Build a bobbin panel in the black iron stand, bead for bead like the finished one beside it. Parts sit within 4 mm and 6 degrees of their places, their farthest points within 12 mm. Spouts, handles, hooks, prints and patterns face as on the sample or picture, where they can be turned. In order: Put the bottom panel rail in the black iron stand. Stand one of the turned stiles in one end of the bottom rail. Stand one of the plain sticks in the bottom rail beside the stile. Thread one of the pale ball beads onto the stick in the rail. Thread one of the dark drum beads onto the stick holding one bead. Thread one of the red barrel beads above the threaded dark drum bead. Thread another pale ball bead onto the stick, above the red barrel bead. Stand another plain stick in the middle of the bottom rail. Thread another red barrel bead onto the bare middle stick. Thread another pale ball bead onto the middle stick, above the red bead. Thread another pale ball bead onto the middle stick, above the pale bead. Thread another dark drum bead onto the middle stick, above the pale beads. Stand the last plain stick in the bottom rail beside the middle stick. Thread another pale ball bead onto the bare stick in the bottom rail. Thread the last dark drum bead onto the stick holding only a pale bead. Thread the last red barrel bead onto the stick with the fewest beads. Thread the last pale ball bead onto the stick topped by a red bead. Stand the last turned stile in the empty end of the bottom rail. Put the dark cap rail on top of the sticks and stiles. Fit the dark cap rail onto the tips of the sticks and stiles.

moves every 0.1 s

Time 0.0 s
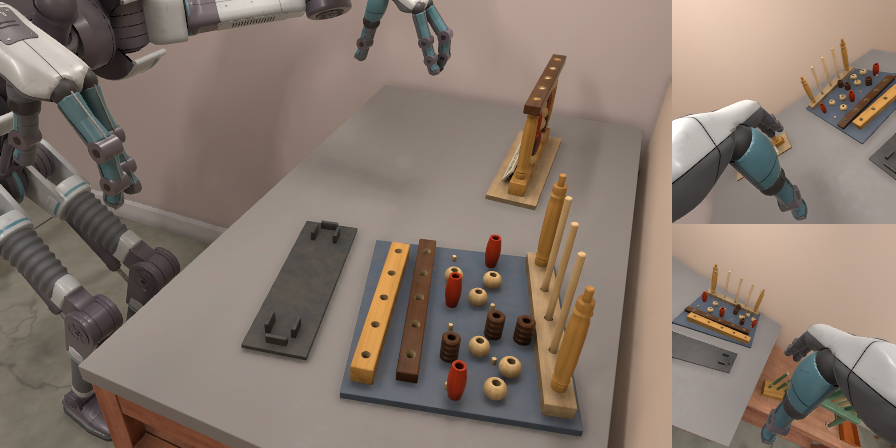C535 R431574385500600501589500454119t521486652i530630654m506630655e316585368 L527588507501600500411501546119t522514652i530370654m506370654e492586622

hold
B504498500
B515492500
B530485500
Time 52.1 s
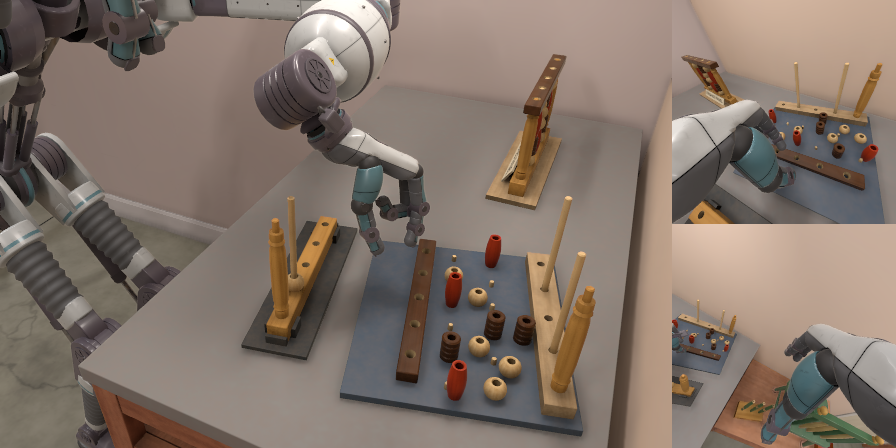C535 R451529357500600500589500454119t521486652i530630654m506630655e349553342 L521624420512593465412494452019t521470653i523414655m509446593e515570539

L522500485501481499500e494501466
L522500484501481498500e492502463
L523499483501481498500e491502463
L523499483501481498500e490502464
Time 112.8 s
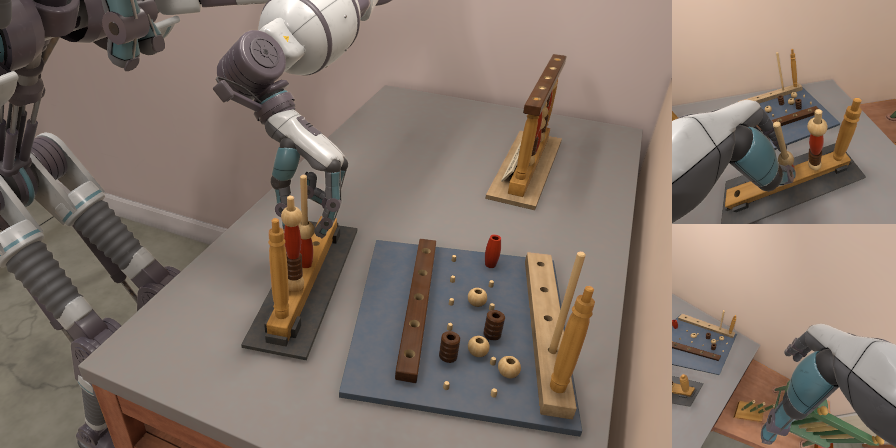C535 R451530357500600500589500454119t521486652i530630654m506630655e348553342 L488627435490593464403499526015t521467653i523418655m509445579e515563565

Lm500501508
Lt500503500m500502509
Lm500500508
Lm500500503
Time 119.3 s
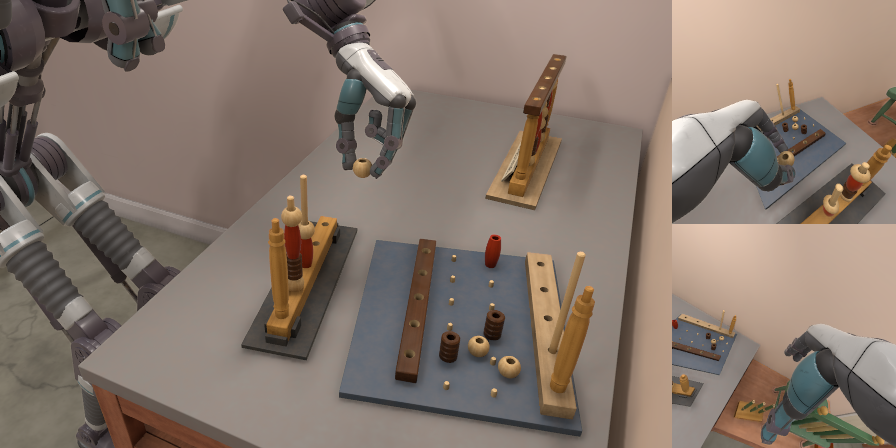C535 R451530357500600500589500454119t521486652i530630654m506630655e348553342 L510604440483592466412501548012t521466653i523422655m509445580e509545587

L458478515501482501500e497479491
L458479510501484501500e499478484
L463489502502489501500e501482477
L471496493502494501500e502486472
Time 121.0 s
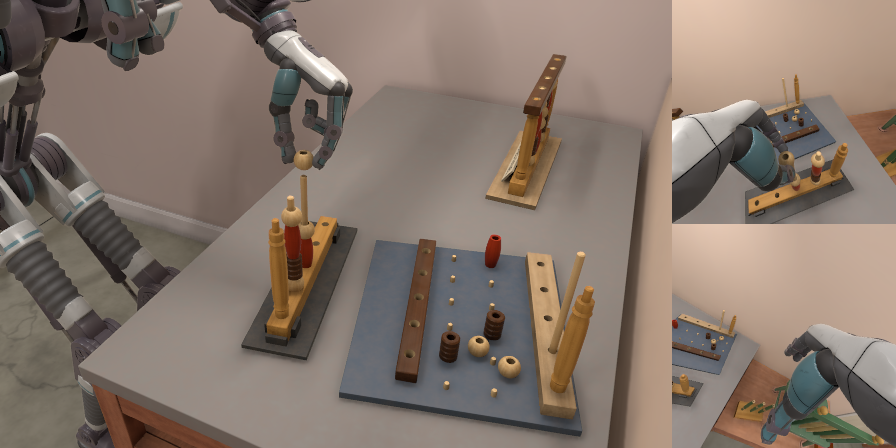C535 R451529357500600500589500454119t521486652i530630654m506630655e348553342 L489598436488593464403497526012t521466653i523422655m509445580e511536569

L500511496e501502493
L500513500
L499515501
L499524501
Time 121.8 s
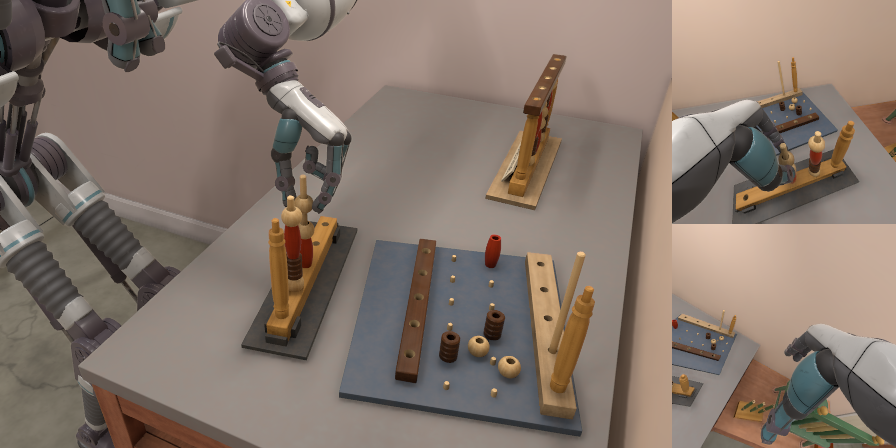C535 R451530357500600500589500454119t521486652i530630654m506630655e348553342 L488617435487593465403496526012t521466653i523422655m509445580e513546566

L500515500t502493498i501507498m500499499e501508496
L500508500t500498500i500502500m500500499e501505499
L500503500t500501500i500499500m500501500
Lm500501501
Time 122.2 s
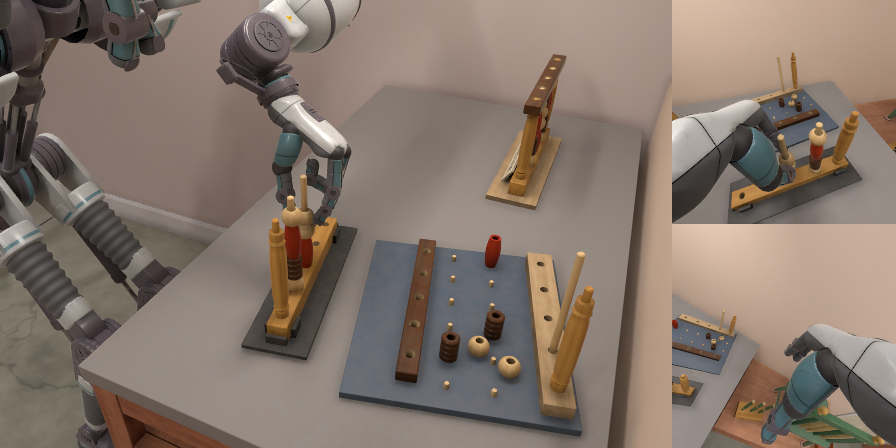C535 R451529357500600500589500454119t521486652i530630654m506630655e348553342 L488621435487593465403496526014t521468653i523421655m509445579e514548565

Li500499500
Lt500501500i500499500
Lt500503500i500497500
Lt500507500i499492500m500500502
Lt500505500m500500507
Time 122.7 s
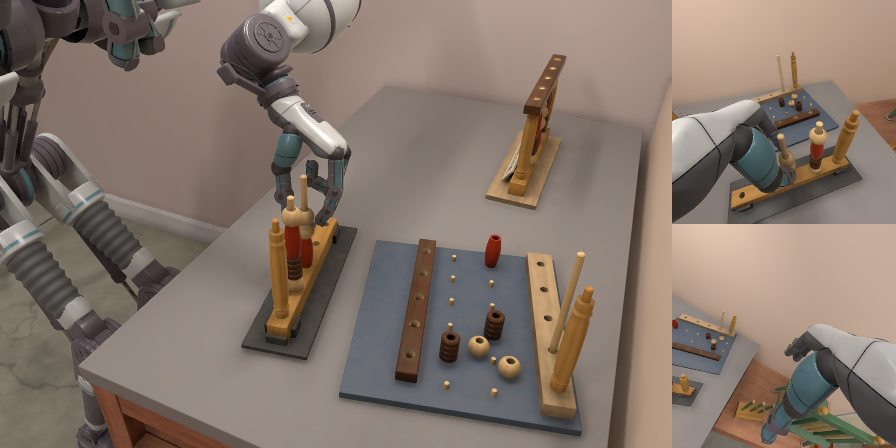C535 R451530357500600500589500454119t521486652i530630654m506630655e348553342 L488622435487593465403496526020t521471653i523417655m509445580e514548565

Lt500502500m500500507
Lt500499500m500500508
L500496502t500498500m500500506
L501491504m500500503
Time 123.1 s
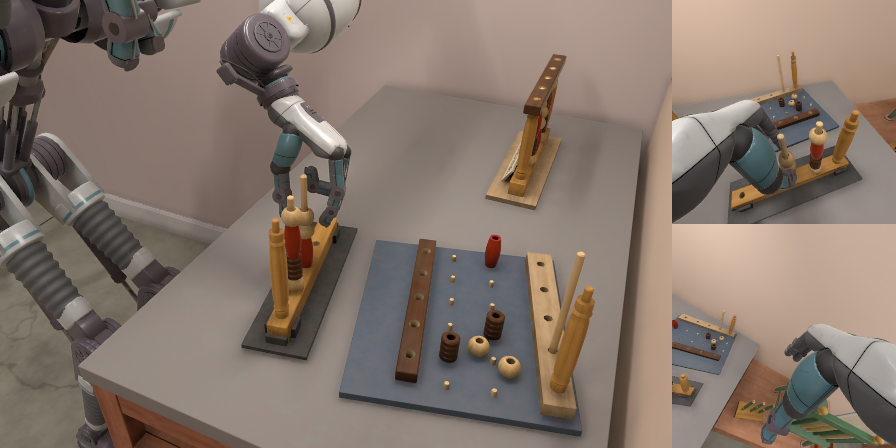C535 R451530357500600500589500454119t521486652i530630654m506630655e348553342 L488621435487593465403496526023t521473653i522412655m509446590e514548565

L503483508m499500503
L507478512e495487517
L516477514e494486524
L526481511
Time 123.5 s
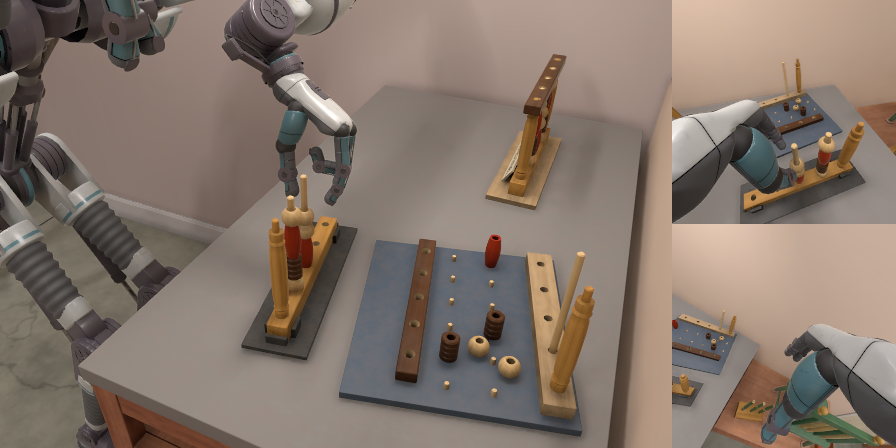C535 R451529357500600500589500454119t521486652i530630654m506630655e348553342 L491613439487593465403497526022t521472653i522412655m508446593e512544572

L539490505500499500500
L548500497t500498500i500502499e499505512
L551507489499499499500i500505499e501507503
L551510482t500495499i501507499m500500497e503508494
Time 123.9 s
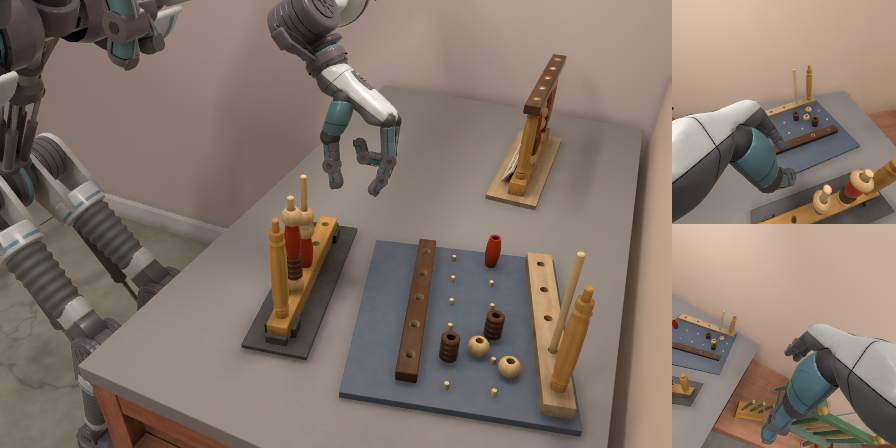C535 R451530357500600500589500454119t521486652i530630654m506630655e348553342 L509612439488593465403497525020t522471653i523414655m508446593e511545578

L548511477499499498500t500499500i499500500m501500500e504508484
L547512474i500498500m500500501e505509477
L545513472499499498500e505510474
Re498498500 L545512469e505510472
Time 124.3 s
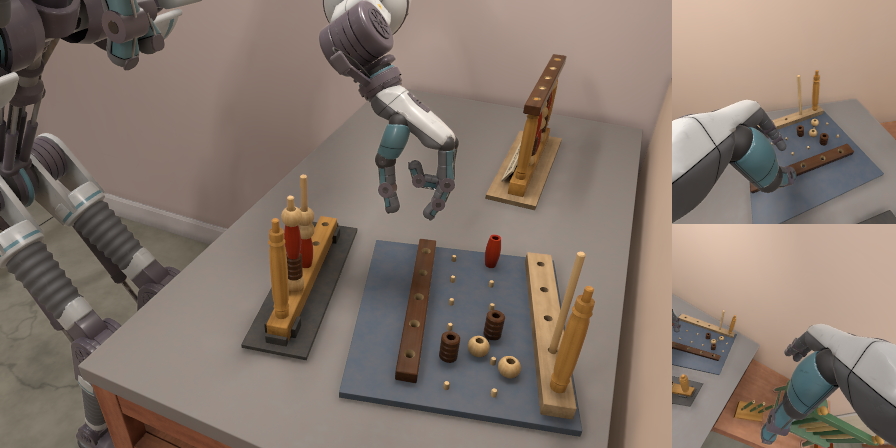C535 R451529357500600500589500454119t521486652i530630654m506630655e349553342 L527616431489593465403498524018t521469653i523415654m509446593e513548570

L543517470499498498500e505513470
L543515469498498498500e504511469
Re502502500 L538524471e503517468
L534526472499499498500e502518470
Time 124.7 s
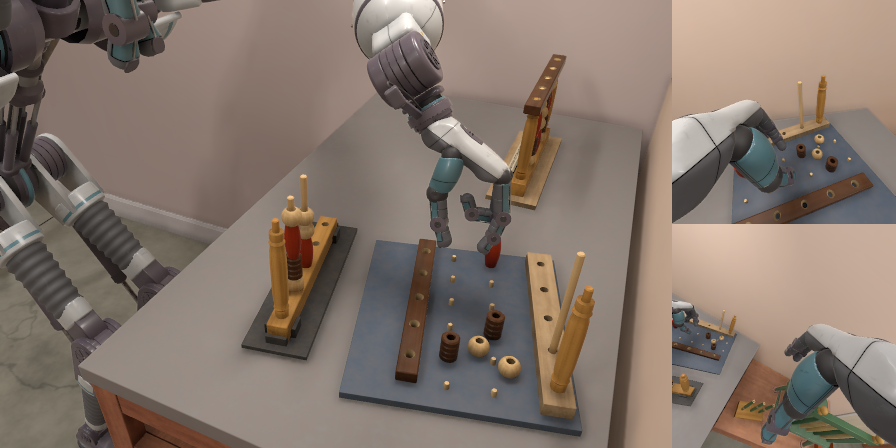C535 R451530357500600500589501454119t521486652i530630654m506630655e349554342 L547624417491593464403499523019t521470653i523415654m508446593e515554557

L524526476
L512526482
L503522489
L501513493
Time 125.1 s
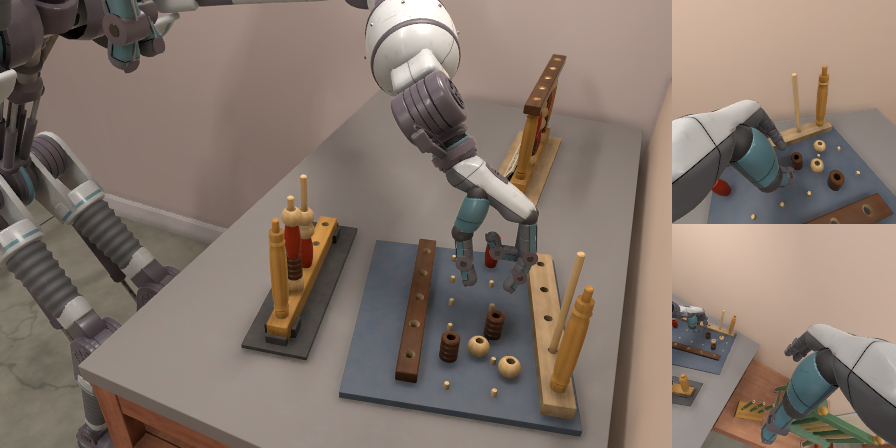C535 R451530357500600500589500454119t521486652i530630654m506630655e348553342 L554634409492593463403500522019t521470653i523415654m508446593e515560548

L500507497
hold
hold
hold
hold
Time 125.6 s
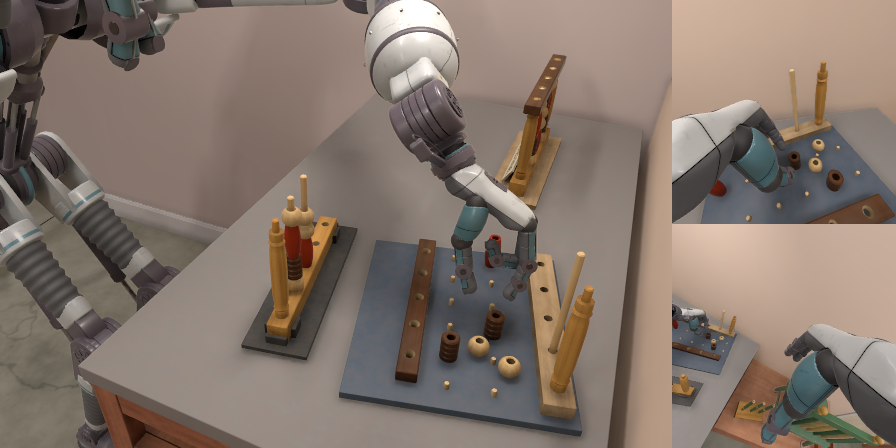C535 R451529357500600500589500454119t521486652i530630654m506630655e348553342 L554635408492592463403501522019t521470653i523415654m508446593e515562547

L502502498
L504505496
L505512493499500500500
L505517491
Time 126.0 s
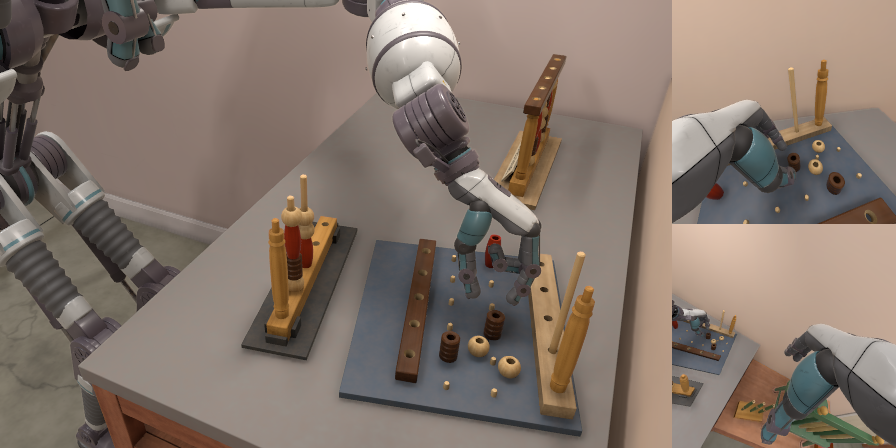C535 R451529357500600500589500454119t521486652i530630654m506630655e348553342 L555637408492592463402501522019t521470653i523415654m508446593e515563546

L503521491
L500519491t500499500e499509489
L498516494t500495500i500503500
L499509496
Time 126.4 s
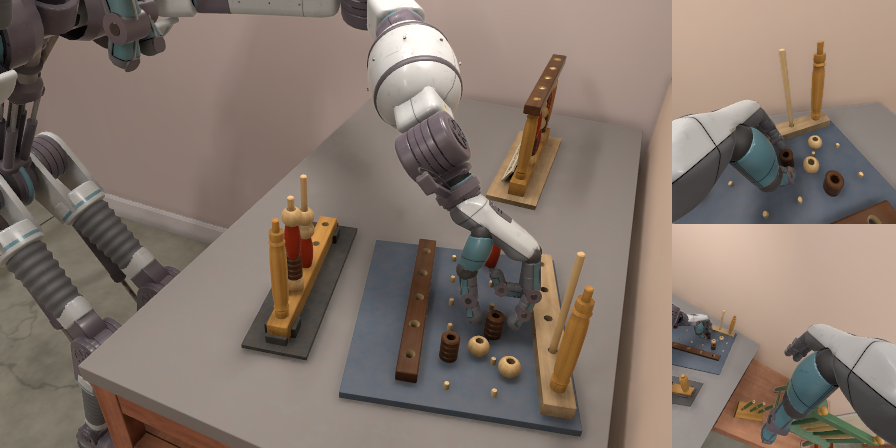C535 R451530357500600500589500454119t521486652i530630654m506630655e348553342 L556645404492592462403501522017t522468653i523415654m508446593e515568541

Lt500496500i500503500
L500501500t500497500i500503500
Lt500497500i500503500
Lt500497500i500503500
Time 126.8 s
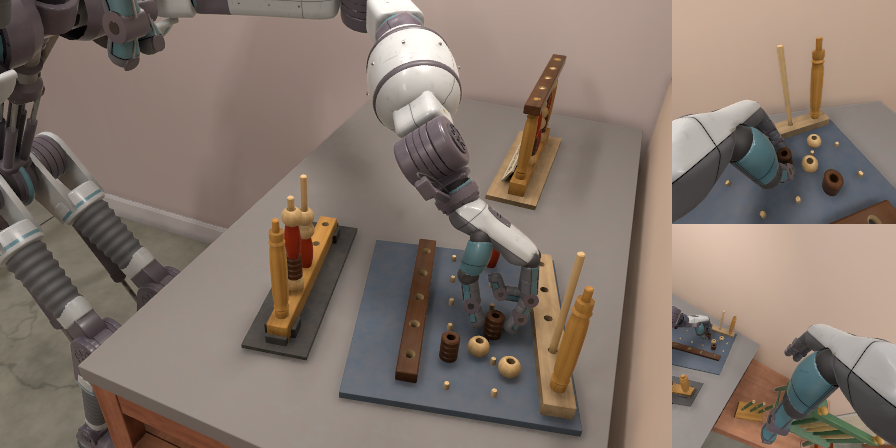C535 R451529357500600500589500454119t521486652i530630654m506630655e348553342 L556646403492592462403501522010t522463653i523419655m508446593e515569541

Lt499496500i500504500
L500496500t500499500i500501500
L500491500t500495499i500505499m500500497
L499481501t501492498i501508498m500501496
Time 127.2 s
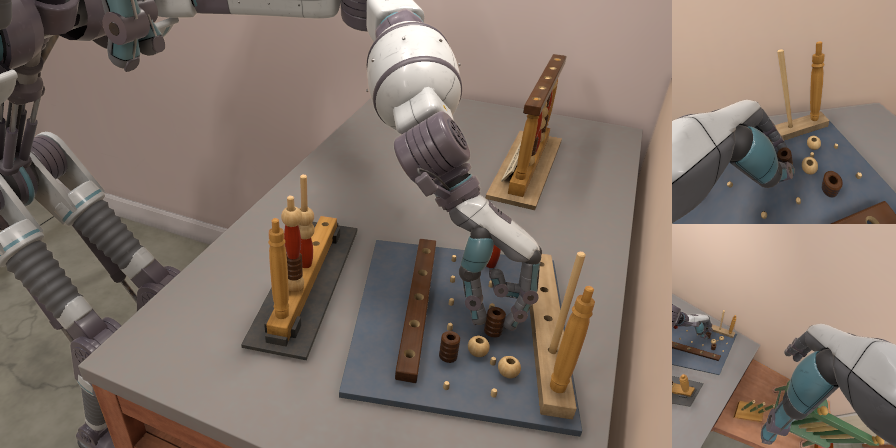C535 R451530357500600500589500454119t521486652i530630654m506630655e348553342 L556644403492592462402501522008t521462653i523420655m508446591e515568541

L496473503m500500496e500482506
L489465508t501490498i501509498m500500496
L481461513m500500496
L473463520501501501500m500500496e501478525
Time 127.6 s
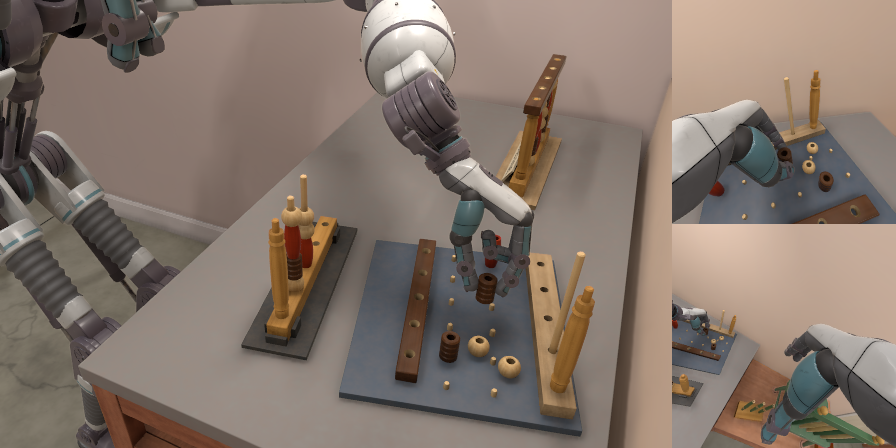C535 R451530357500600501589500454119t521486652i530630654m506630655e348553342 L550630407493592462402502522007t522461653i523420655m508446586e515560546

L468465524m500500496e500477528
L464470528e498478530
Re498498500 L462470528m500500496e498479530
L461472528501501500500e497482530
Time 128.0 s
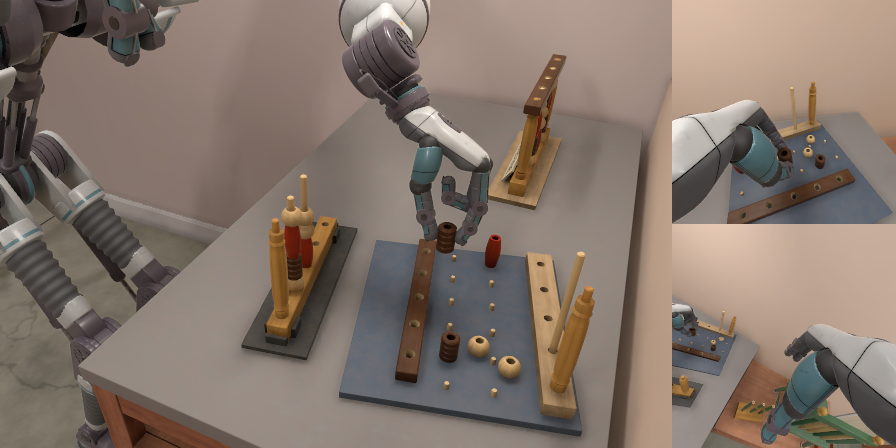C535 R451529357500600500589500454119t521486652i530630654m506630655e348552342 L537617417493592461403502523007t522461653i523420655m508446582e515551558

Re501501500 L459478529e496486527
L461472527501501501500m500499498e495481527
L460476528e495484526
Re502502500 L460474527501502501500e494483523
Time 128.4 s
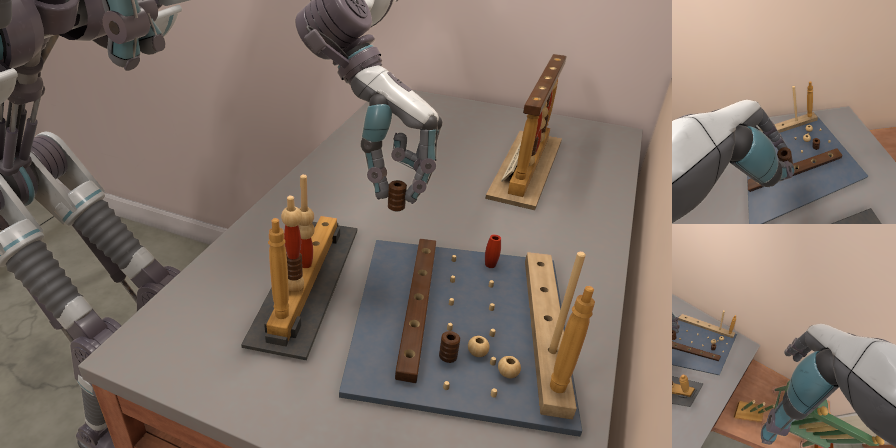C535 R451529357500600500589500454119t521486652i530630654m506630655e347552342 L519606430492592462403501524008t522461653i523420655m508445579e513545570

L459476528e493483522
L459477527e493484521
L459477526e493485518
L460480522e494485514
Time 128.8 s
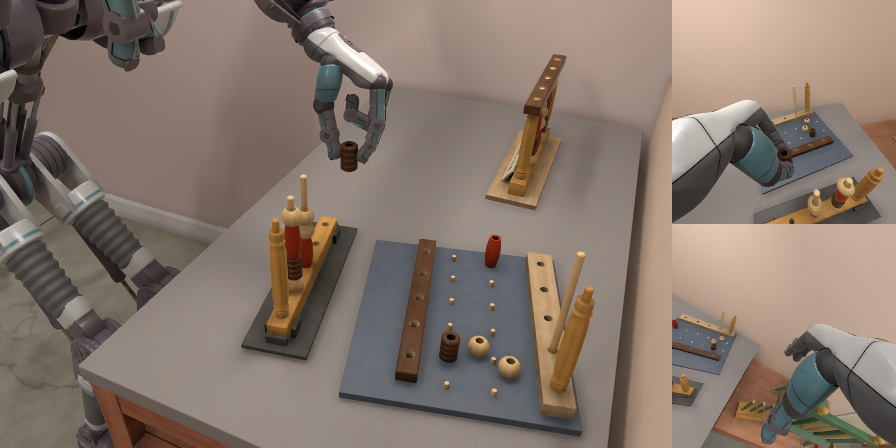C535 R451530357500600500589500454119t521486652i530630654m506630655e348553342 L504598439492592462403501525008t522461653i523420655m508445579e510539578

L463485517501501501500e495487507
L470492507
L477498497
L486502491
